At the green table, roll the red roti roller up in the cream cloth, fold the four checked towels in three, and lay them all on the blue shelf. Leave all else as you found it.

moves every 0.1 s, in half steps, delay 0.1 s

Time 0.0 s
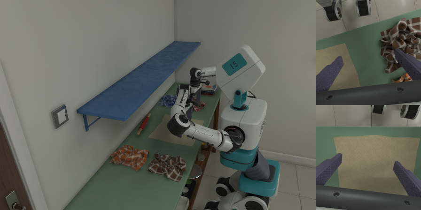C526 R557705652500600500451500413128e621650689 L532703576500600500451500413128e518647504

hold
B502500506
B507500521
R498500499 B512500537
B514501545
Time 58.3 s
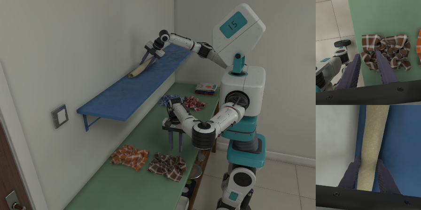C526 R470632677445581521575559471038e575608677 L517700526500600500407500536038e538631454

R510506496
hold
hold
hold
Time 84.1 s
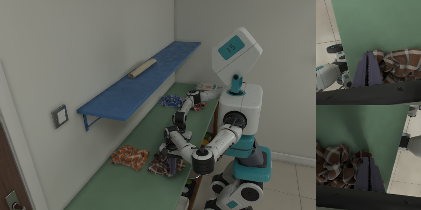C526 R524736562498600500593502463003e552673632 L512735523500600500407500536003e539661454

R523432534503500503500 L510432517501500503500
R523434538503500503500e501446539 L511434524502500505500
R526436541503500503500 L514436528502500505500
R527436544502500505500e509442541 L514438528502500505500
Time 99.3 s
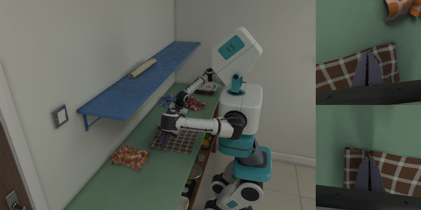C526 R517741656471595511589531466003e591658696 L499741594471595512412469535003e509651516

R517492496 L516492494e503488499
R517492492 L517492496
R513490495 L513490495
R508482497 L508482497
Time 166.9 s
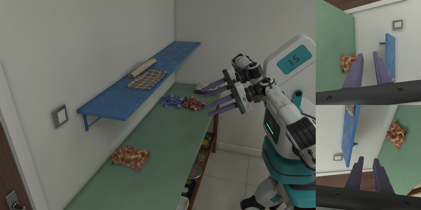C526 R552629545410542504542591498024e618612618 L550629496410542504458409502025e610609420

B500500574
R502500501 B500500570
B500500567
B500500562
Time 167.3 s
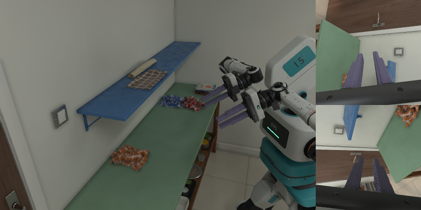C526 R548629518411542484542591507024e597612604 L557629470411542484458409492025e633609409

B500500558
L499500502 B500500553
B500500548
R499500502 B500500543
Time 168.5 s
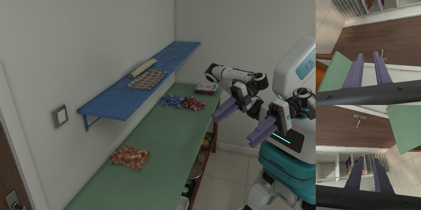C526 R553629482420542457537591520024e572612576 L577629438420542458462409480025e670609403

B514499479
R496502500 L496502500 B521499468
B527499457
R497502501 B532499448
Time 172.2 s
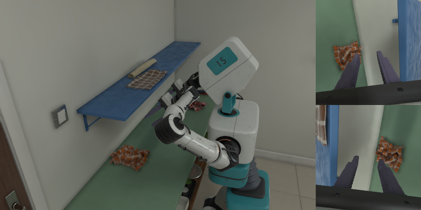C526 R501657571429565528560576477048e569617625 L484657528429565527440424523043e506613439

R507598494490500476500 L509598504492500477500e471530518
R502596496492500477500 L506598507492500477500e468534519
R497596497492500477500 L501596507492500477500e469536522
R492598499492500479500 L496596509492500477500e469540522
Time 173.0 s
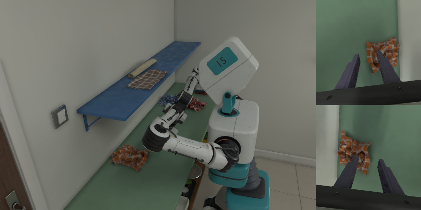C526 R499700570455588518582548469048e557635628 L484700531455588517418452532043e493629449

R468582508490500476500 L473582519493500475500
R460580513489500474500 L463580521491500475500
R452574516489500474500 L453574524491500475500
R444564520489500474500 L448564526491500475500
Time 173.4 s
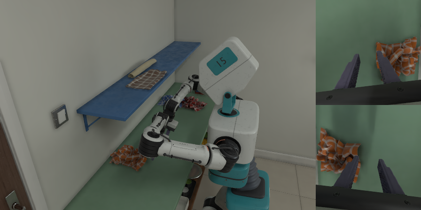C526 R492719572473596511589530466048e552646627 L478719536472596510411470534043e488640455

R440552523490500476500e466532468 L444552524491500475500e490540548
R440538523492500479500 L448540521492500477500
R443526522493500482500 L453528519493500480500
R454516517493500486500 L461518516495500485500
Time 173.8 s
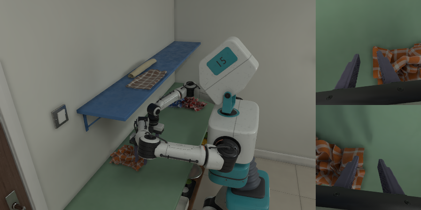C526 R480731577492600504593509464048e544655621 L466731541492600503407491536043e485650466

R465508511495500491500 L470510514498500490500
R480502507500500496500 L484504506
hold
hold
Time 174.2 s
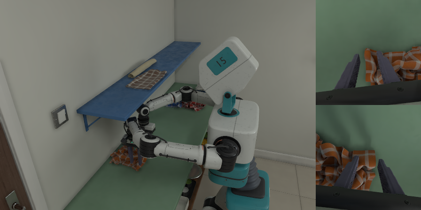C526 R472733580501600500593499464048e539659613 L460734544501600500407501536043e486655474

hold
R497508503499500502495 L497508503499500502495
R494516504 L494520508
R493526506 L495530511
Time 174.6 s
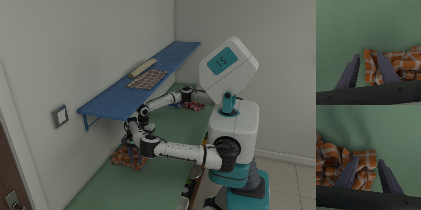C526 R472734580500600500593500464048e539659614 L460734544500600500407500536043e486655474

R491532505 L496536509
R495538502 L495536507
R497538501 L498534506
R498530499 L499524502
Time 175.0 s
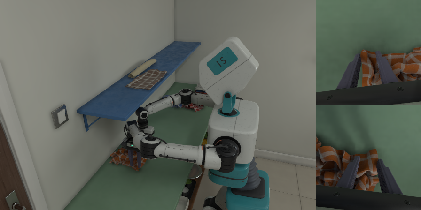C526 R470740581500600500593500464043e538663613 L459742546500600500407500536038e486660477

R498520499 L500516500e500502504
R500510500
hold
hold
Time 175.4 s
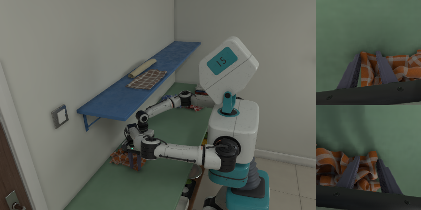C526 R470745581500600500593500464043e538665612 L459745546500600500407500536038e486661478

L500500500
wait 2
R500504500 L500504500
R500506500 L500508500
R500510500 L500510500
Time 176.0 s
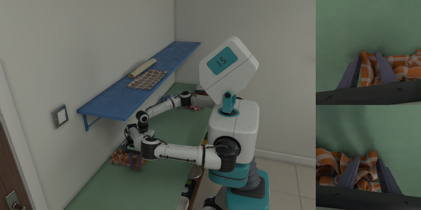C526 R470746581500600500593500464043e538665612 L459746546500600500407500536038e486661478

R500510500 L500510500
R500512500
R500512500500500500495 L500510500500500500495
R499510502
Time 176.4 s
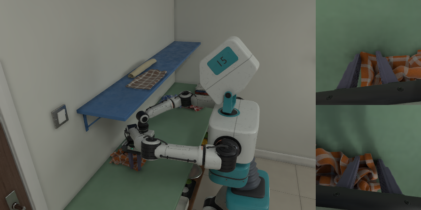C526 R470746581499600500593501464043e538666612 L459746546499600500407499536038e486662478

R497510501499500497490 L497512501498500499490
R499510502 L497510501498500499490
R500510500499500497495 L493510501500500500494
R497510501
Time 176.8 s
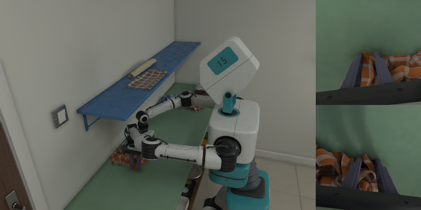C526 R469746582498600500593502464028e538666612 L459746546500600499407501536028e487662479

R497512501501500498496 L490510502501500503492
hold
R500512500499500497495 L490510502501498503494
R497510501 L490510502
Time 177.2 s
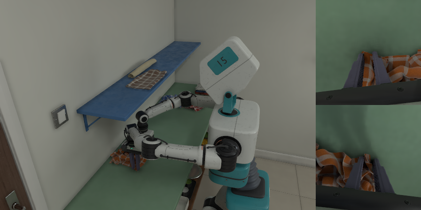C526 R468746582498600501593502463019e537666611 L459746546500600499407501536018e487662480

R499510502500498496495 L488510502501500503496
R497512501 L490510502
R497512501501500498495 L490510502501500503495
R497512501 L490510502
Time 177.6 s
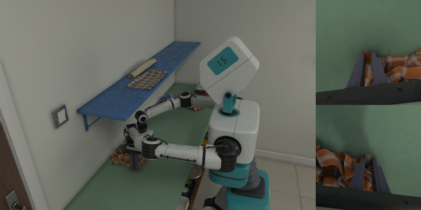C526 R468746582499600500593501464013e537666610 L458746547500600500407500536011e487662480

R497512501499500497494 L490512502500500500495
R495512502499500497494 L488512502500500500495
R492512503500500500494 L488512502
R494512504500500500495
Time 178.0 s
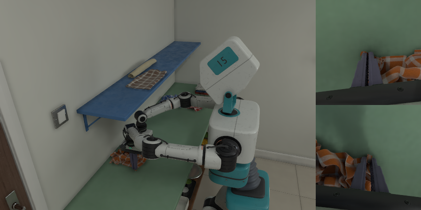C526 R467746582499600500593501464010e536667610 L457746547501600499407501536003e487663481

R494512504500500500495
hold
R497512503
hold
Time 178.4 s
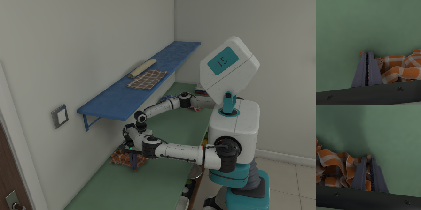C526 R467746582499600500593501464010e536667609 L456746547500600499407501536003e487663481

hold
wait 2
R497496503 L494496500501500503500
R498480504502500501500 L494480500502500505500
R506466502502500505500 L501466498504498510495
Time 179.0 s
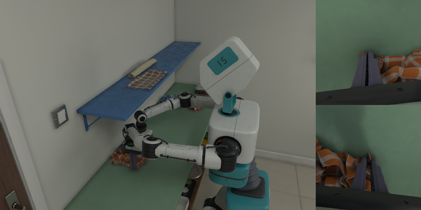C526 R467745582499600500593501464009e536666609 L456745547500600500407500536003e487662481

R514458497504500510500 L511458494505498513500
R526460494505500515500 L521458487506500516500
R534462493506500518500 L527462483506500516500
R538462492505500515500 L529462482505500513500
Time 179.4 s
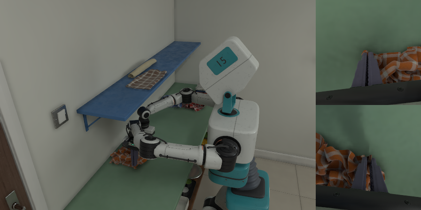C526 R470738582492600503593509464008e540661616 L458737546490599504407490536002e485656472

R540464493504500510500 L529462484504500510500e502464464
R539464495503500508500e524470525 L529464484502500510500e504464469
R536466496503500508500 L527466483503500508500e505470474
R535470495502500505500 L524470484502500505500
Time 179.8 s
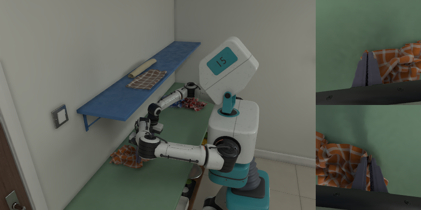C526 R478729581481598507591520464008e547655625 L464729542481598507409479535002e486648464

R532476496501500503500 L523476486500500504500
R527480498502500501500 L518480488
R520486498502500501500 L514486493501500503500
R510494498 L508494497
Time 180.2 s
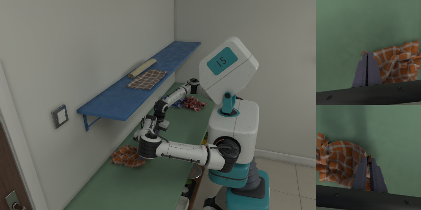C526 R485723580478597509590524465008e551651628 L469723539477597509409475535002e486644459

hold
R500500500
hold
R503498499 L501498498
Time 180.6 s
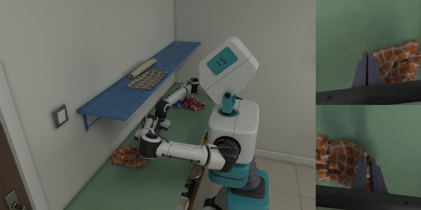C526 R486723580478597509590524465008e552651629 L470722538476597509410475534002e487643458

R512484497 L509484493
R524468495 L521468487
R536454491 L534454482
R543446490500498500500 L540444478498502499500
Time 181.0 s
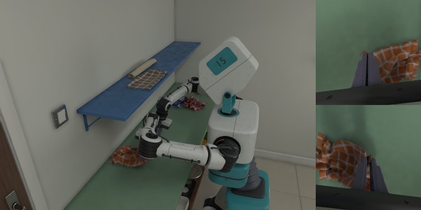C526 R489719579477597509590524465008e553649630 L472719537476597509410475534002e487641456

R549438488e524464510 L544438473
R551434487e522460505 L546436474499500497500
R551434487e522462505 L547434472
R550434489 L546434474499500497500
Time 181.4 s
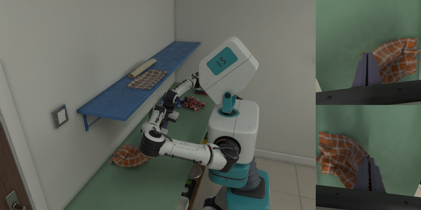C526 R499706576476597509590525466003e558642632 L482706531477597509410475535002e490635451

R549432488499500497500 L546434474497500497500e521462481
R549432486 L546434474497500497500e523462482
R551432487498500495500 L545432476497500497500
R551432487 L545432476498500495500
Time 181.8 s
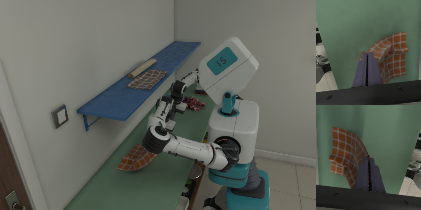C526 R510691573477597508591524466003e563634632 L492691525478597508409477535002e494627445

R549434486499500493500 L547432476498500495500
R549434486499500493500 L547432476498500495500
R552436485499500493500e520462489 L548436475498500495500e524470489
R555438484499500493500 L550438474499500493500e525470487
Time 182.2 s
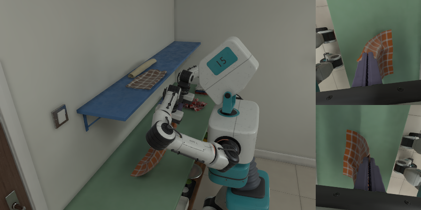C526 R521676570481598507592521465003e567627631 L502676520481598507409480536002e499621442

R557440483497500492500 L553440472497500492500e524472489
R559442484497502492500 L555442473496500494500
R562444483499500493500e532458485 L557444474496500494500
R562446481499500493500e537454483 L558446470497500492500
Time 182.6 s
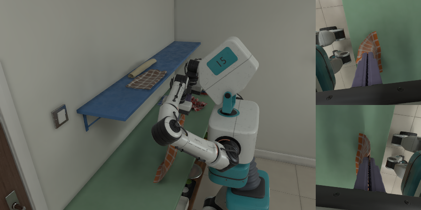C526 R534663567485599505592516465003e572620629 L513663514486599506408485536002e504614439

R558452481497500492500e530466486 L556454471497500492500
R551460482497500492500 L549462477498500495500
R540470487 L537470483498500495500
R530480491500500496500 L528478486498500495500
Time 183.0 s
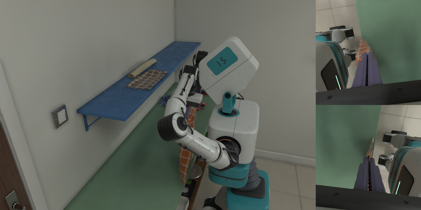C526 R546652562490599503593511465003e578612625 L525652508490599504408489536002e509610438

R515490495 L515488491
L503498497
hold
hold
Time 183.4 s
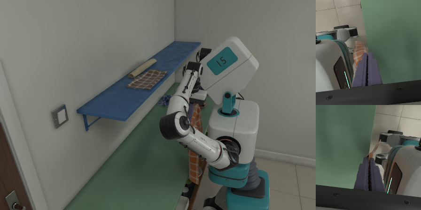C526 R550649561492600503593509465003e579610624 L529649506492600504407492537002e510608437

hold
hold
hold
hold
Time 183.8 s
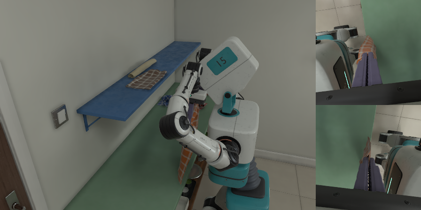C526 R550649561492600503593509465003e579610624 L529649506492600503407492537002e510608438

hold
hold
hold
hold
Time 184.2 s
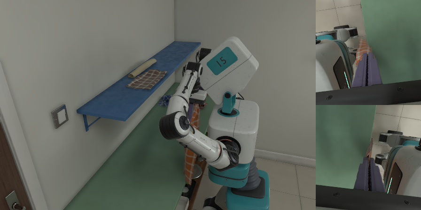C526 R550649561492600503593509465003e579610624 L529649506492600503407492537002e510609438

hold
hold
hold
hold
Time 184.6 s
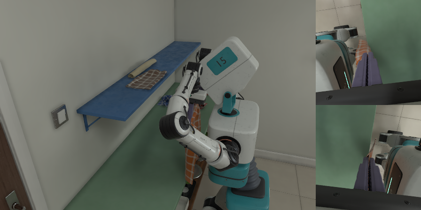C526 R550649561492600503593509465003e579610624 L529649506492600503407492537002e510609438

hold
hold
hold
hold
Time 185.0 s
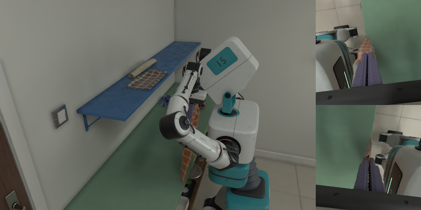C526 R550649561492600503593509465003e579610624 L529649506492600503407492537002e510609438

hold
hold
hold
hold
